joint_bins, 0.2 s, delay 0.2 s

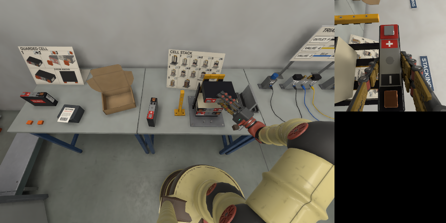R joints 36 -15 78 90 -84 -88 117, 532 -17 283, 67 75 1, -1 -1 100, 44. Torso joints 270. Base. Camera 45 201 896, 49 9 -86, 17 -98 0

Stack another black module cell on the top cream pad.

128 148 135 114 128 126 115 68 128 128 128 128
